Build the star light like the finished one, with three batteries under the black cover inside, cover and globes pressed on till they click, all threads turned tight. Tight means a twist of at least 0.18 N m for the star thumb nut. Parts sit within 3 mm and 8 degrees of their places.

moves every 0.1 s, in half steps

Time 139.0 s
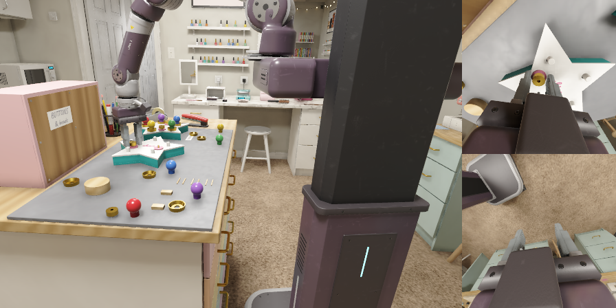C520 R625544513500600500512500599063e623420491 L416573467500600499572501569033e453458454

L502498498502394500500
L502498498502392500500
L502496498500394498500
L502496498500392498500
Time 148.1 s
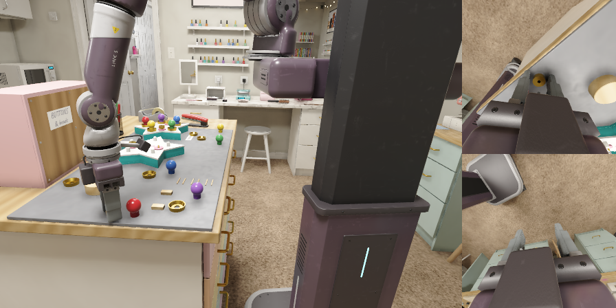C520 R625543513500600500512500599063e623420491 L435583377500600500444500583026e460462392

L502498500
hold
hold
hold
L502468502500494500490
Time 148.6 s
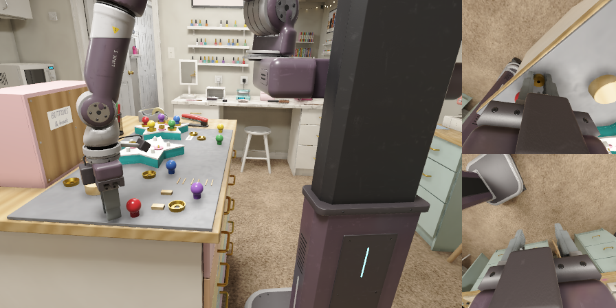C520 R625543513500600500512500599063e623420491 L436582377500600500443500582023e460462392

L501438510500484500500
L503434538500464500500
L505446569500444500500
L505466595500436500500
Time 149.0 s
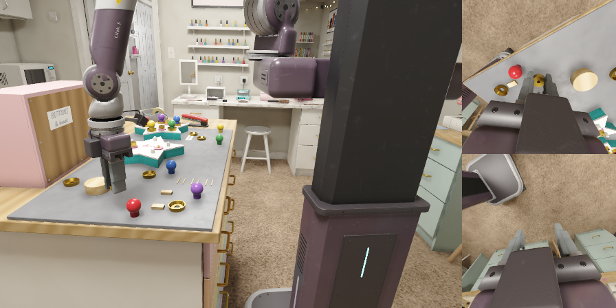C520 R625543512500600501512499599063e623420491 L436570386500600499421500561023e461450398

L504484609502434500500
L506494615502434500500
L506494613502436500500
L506494615502434500500
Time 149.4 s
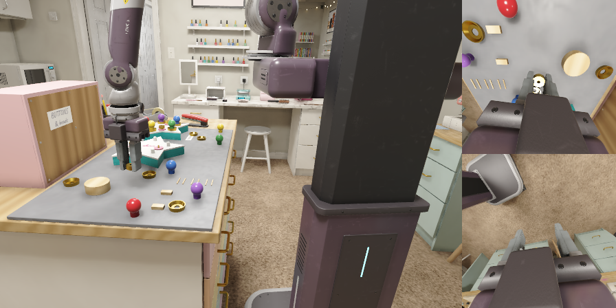C520 R625543513500600500512500599063e623420491 L436568410500600499402500518023e458445413

L508494615502434500500
L508494613502434500500
L506494613502434500500
L506494613502436500500
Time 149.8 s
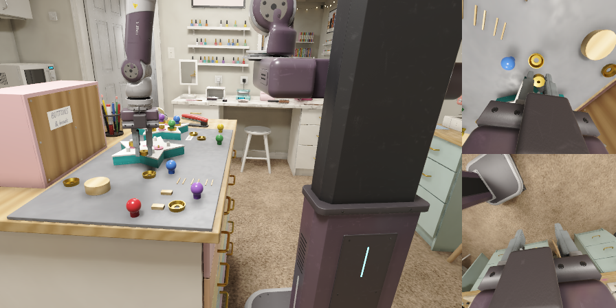C520 R625544513500600500512500599063e623420491 L438567434500600499405500470023e457443431

L506494615502436500500
L506496615502434500500
L506498611502436500500
L505498593502446500500
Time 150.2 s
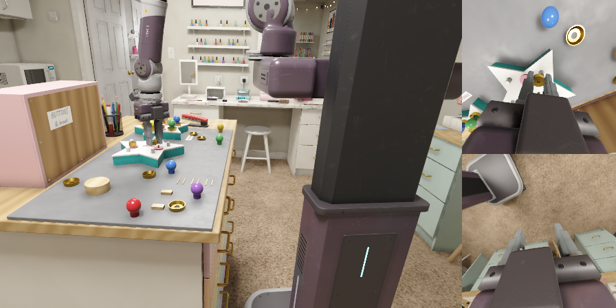C520 R625544513500600500512500599063e623420491 L438567454500600499425500434023e459444449

L505498571502458500500
L503498540502476500500
hold
hold
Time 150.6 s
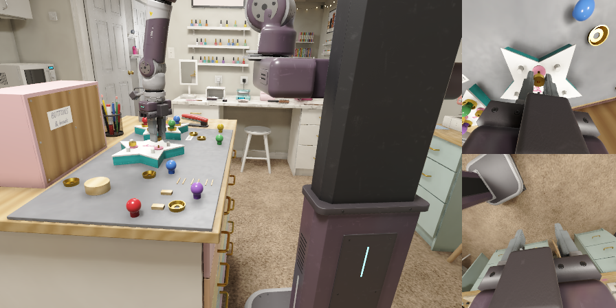C520 R625544513500600500512500599063e623420491 L439567464500600500439500421023e461444455

hold
hold
hold
L502506500
L504514500
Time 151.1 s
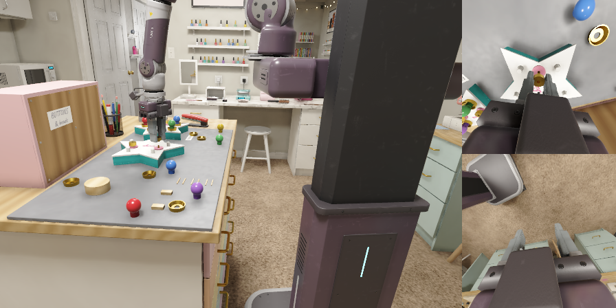C520 R625544513500600500512500599063e623420491 L438567464500600500439500421023e461445455

L504516498
L502512498
L502512498
L502510498
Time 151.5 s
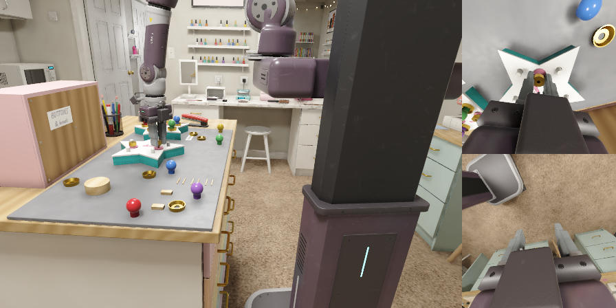C520 R625544513500600500512500599063e623420491 L439571464500600500439500421023e460448456

hold
L502500498500506500500
L502500498500546500500
L502500498500588500500
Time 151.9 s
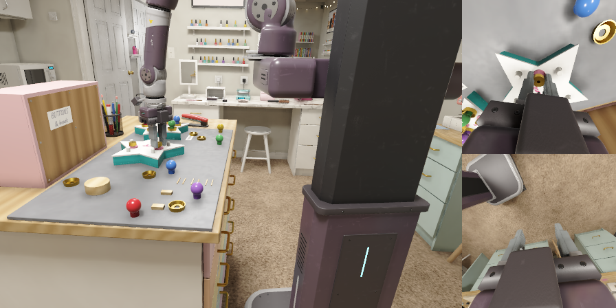C520 R625544513500600500512500599063e623420491 L439572464500600500429500430023e459449456

L502500498500608500500
L502500498502610500500
L502500500502610500500
L502500498500614500500
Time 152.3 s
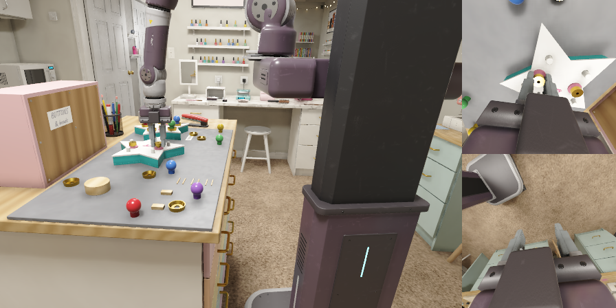C520 R625544513500600500512500599063e623420491 L439572464500600500400500502023e459449456

L502500500500612500500
L502500500500612500500
L502500498500612500500
L502500498500610500500
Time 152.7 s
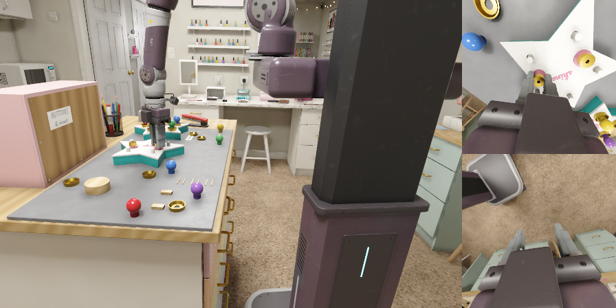C520 R625544513500600500512500599063e623420491 L438572464500600500434500575023e459449456

L502500498500610500500
L502500498500612500500
L502500498500612500500
L502500498500612500500
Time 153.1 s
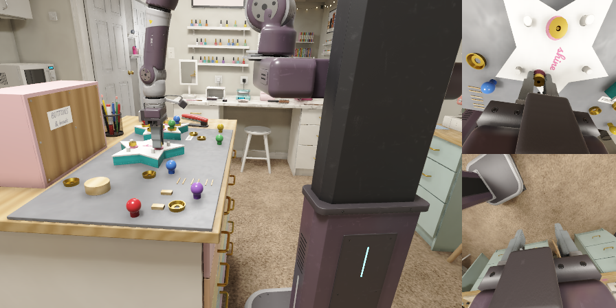C520 R625544513500600500512500599063e623420491 L438572465500600500499500600023e459449456

L502500498500614500500
L502500498500612500500
L502500498500610500500
L502500498500612500500
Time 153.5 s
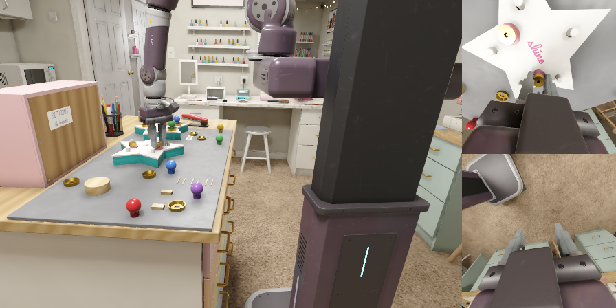C520 R625544513500600500512500599063e623420491 L438572465500600500579500561023e459449456

L502500498500614500500
L502500498500612500500
L502500498500610500500
L502500498500612500500
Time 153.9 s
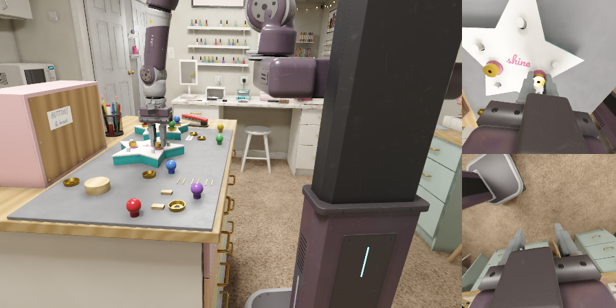C520 R625544513500600500512500599063e623420491 L439572465500600500598500483023e459449456

L502500498502612500500
L502500498502612500500
L502500498500612500500
L502500498500612502500
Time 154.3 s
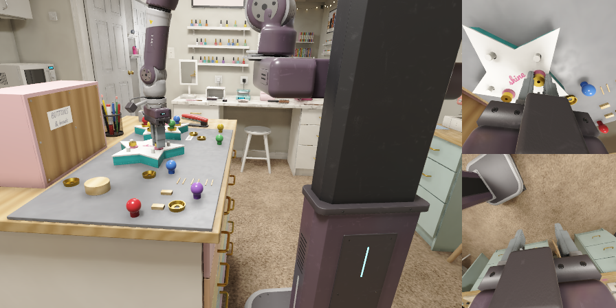C520 R625544513500600500512500599063e623420491 L439572465500600500554500416023e460449456

L502500498500612502500
L502500498500604500500
L502500498500566500500
hold
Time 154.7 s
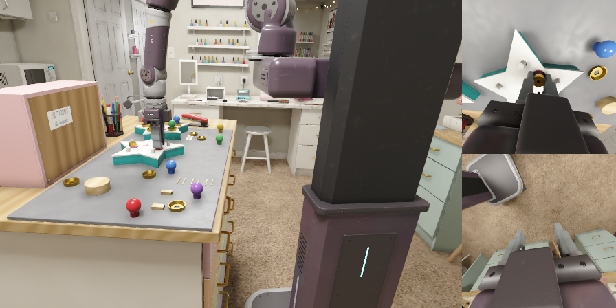C520 R625544513500600500512500599063e623420491 L439572465500600500491500400023e460449456

L502500498500504500500
hold
L502500498500500500510
hold
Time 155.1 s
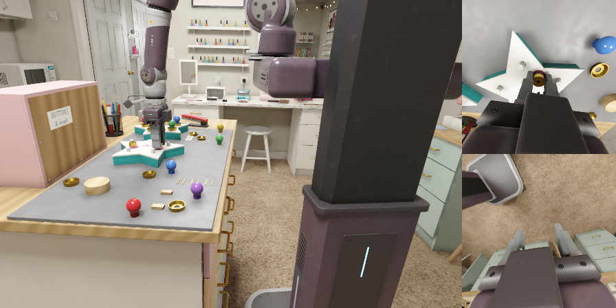C520 R625544513500600500512500599063e623420491 L439572464500600500486500401033e460449456

hold
hold
L500498498500492500500
L500498498500456500500
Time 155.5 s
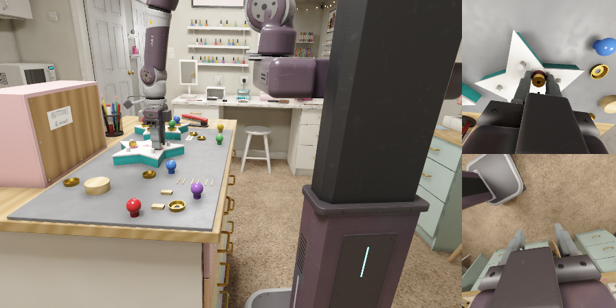C520 R625544513500600500512500599063e623420491 L439573465500600500492500400033e459449456

L502498498500416500500
L502498498500398500500
L502498498500394500500
L500496498500394500500
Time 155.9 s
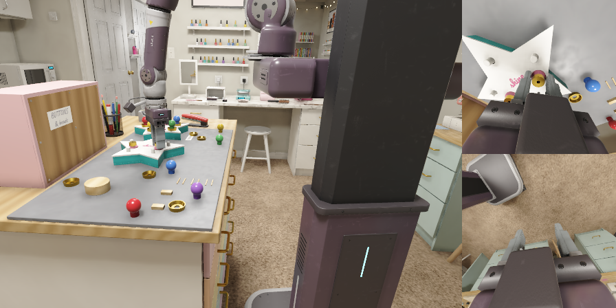C520 R625544513500600500512500599063e623420491 L439573464500600500562500421033e459449456

L502496498500392500500
L502498498500394500500
L502500500500394500500
L502498500500394500500
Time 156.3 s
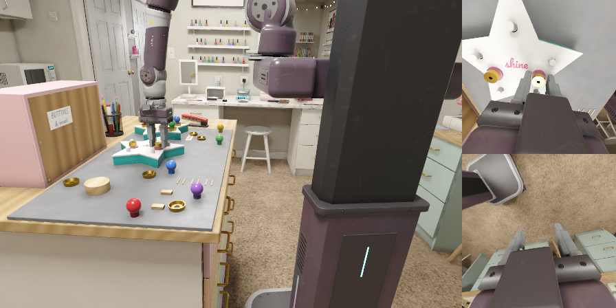C520 R625544513500600500512500599063e623420491 L439573465500600500599500488033e459449456

L502498498500394500500
L502498498500394500500
L502498498500394500500
L502498498500394500500
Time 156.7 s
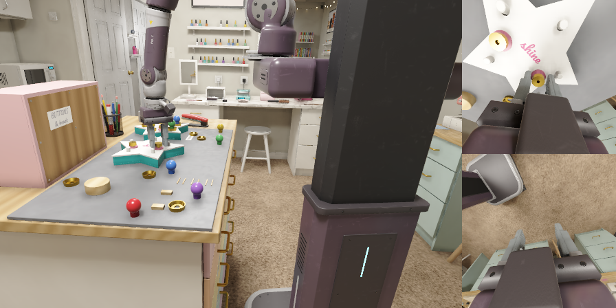C520 R625544513500600500512500599063e623420491 L439572465500600500579500561033e459449456

L502498498500394500500
L502498498500392500500
L500498498500394500500
L500498498500394500500
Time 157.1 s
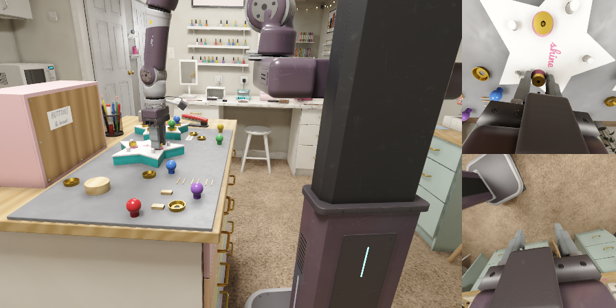C520 R625544513500600500512500599063e623420491 L439573465500600500512500599033e459449456

L502498498500392500500
L502498498500394500500
L502498498500394500500
L502498498500394500500
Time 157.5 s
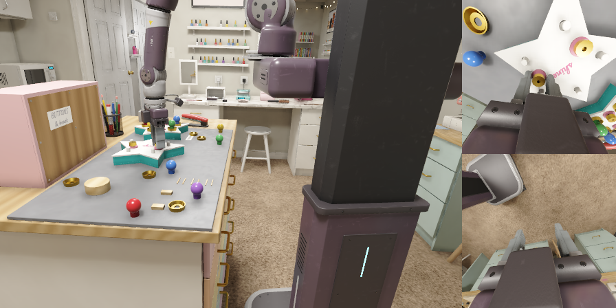C520 R625544513500600500512500599063e623420491 L439573465501600500439501579033e459449456

L502498498500394500500
L502496498500392502500
L500496498500394502500
L502498498502394500500
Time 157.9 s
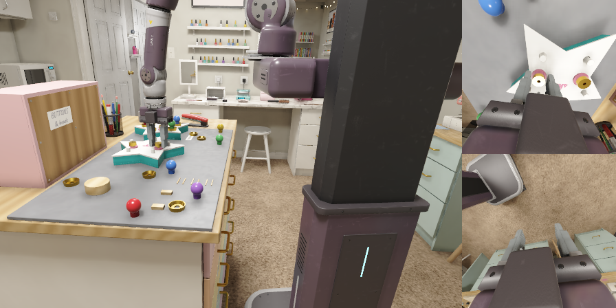C520 R625544513500600500512500599063e623420491 L439572465500600500401500512033e459449456

L502498498502396500500
L502498498500394500500
L502498498500402500500
L502498498500436500500
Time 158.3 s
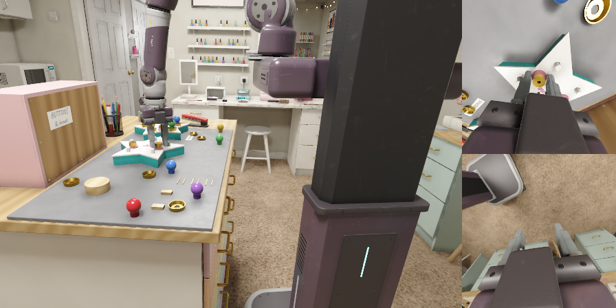C520 R625544513500600500512500599063e623420491 L439572464500600500418500443033e459449456

hold
hold
L500498498500500500479
hold
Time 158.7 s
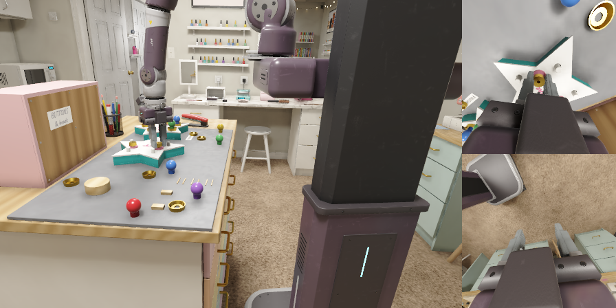C520 R625544513500600500512500599063e623420491 L439572464501600500421500439023e459449456

hold
hold
L502498498500508500500
L502498498500544502500
L502498498500584502500
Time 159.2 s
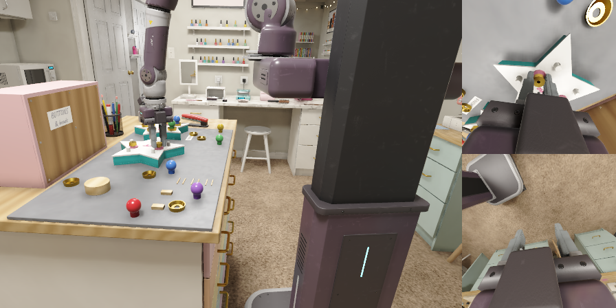C520 R625544513500600500512500599063e623420491 L439572464500600500417500444023e459449456

L502498498500604500500
L502498498500608500500
L502498498500606500500
L502498498500608500500
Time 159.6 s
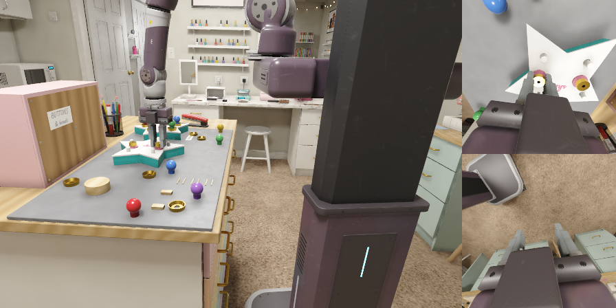C520 R625544513500600500512500599063e623420491 L439572464500600500403500526023e459449456

L502498498500608500500
L502498498500606500500
L502498498500606500500
L502498498500608500500
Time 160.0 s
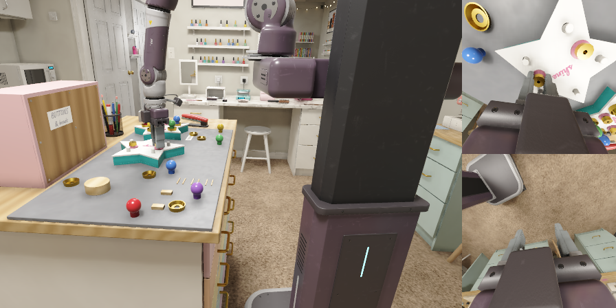C520 R625544513500600500512500599063e623420491 L439572465500600500442500581023e459449456

L502498498500608500500
L502498498500608500500
L502498498500610500500
L502498498500608500500
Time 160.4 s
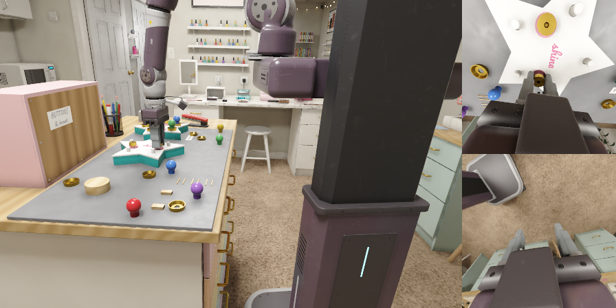C520 R625544513500600500512500599063e623420491 L439573465500600500527500596023e459449456

L502498498500606500500
L502498498500610500500
L502498498500608500500
L502498498500608500500
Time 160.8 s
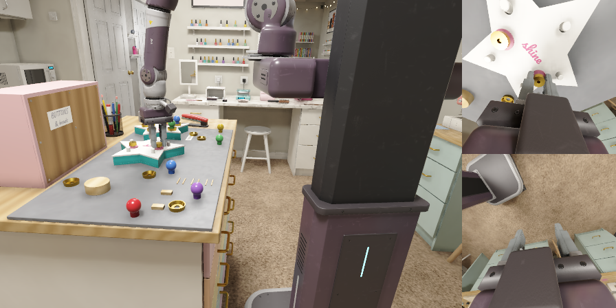C520 R625544513500600500512500599063e623420491 L439573465500600500582500557023e459449456

L502498498500608500500
L502498498500606500500
Re500500502 L502498496500608500500e506502496
L502498496500608500500
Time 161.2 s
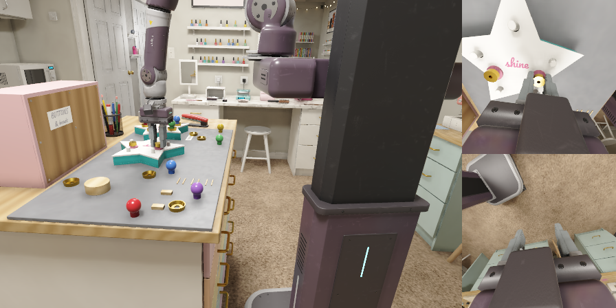C520 R625544513500600500512500599063e623420491 L439573465500600500596500471023e460449456

L502498498500608500500
L502498498500608500500
L500498498500608500500
L500498498500608500500
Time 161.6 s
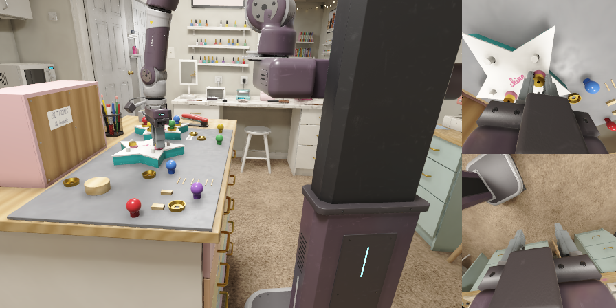C520 R625544513500600500512500599063e623420491 L439573465500600500547500412023e460449456

L500498498500608500500
L500498498500600500500
L500498498500564500500
L500498498500524500500
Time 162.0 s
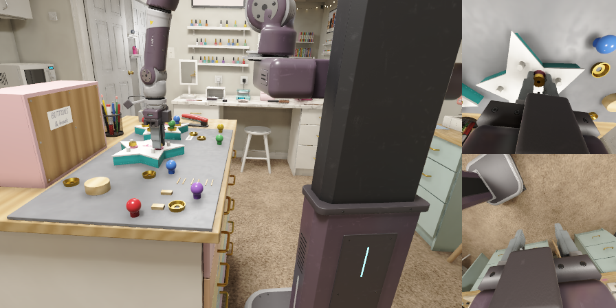C520 R625544513500600500512500599063e623420491 L439573465500600500482500402023e460449456

hold
hold
L500498498500500500510
hold
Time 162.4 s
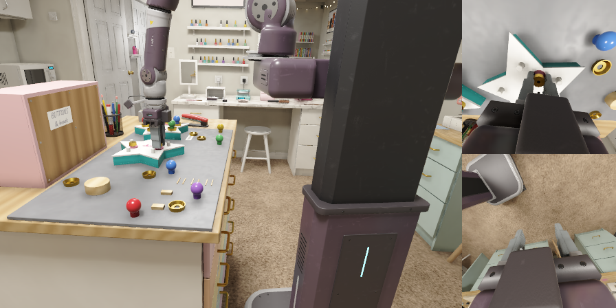C520 R625544513500600500512500599063e623420491 L439573465500600500480500402024e460449456

hold
hold
L504498498500492500500
L504498498500456500500
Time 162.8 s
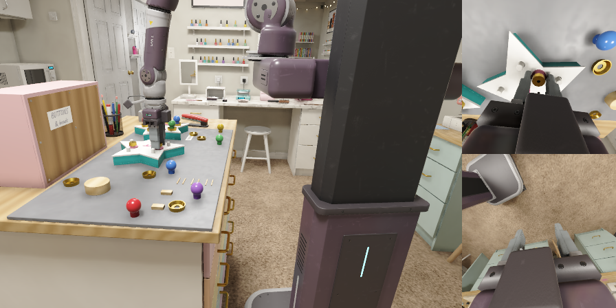C520 R625544513500600500512500599063e623420491 L439573465500600500482500402033e460449456

L502498498500416500500
L502498498500398500500
L502498498500394500500
L502498498500394500500
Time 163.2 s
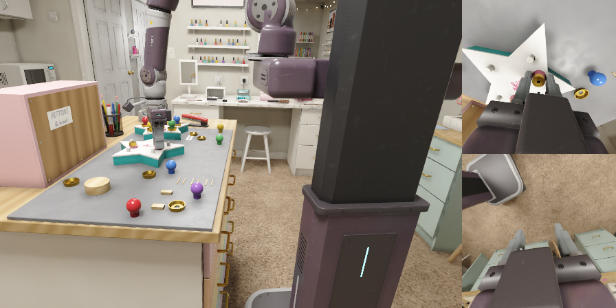C520 R625544513500600500512500599063e623420491 L439573465500600500540500408033e460449456

L500498498500394500500
L500498498500394500500
L502498498500394500500
L502498498500394500500
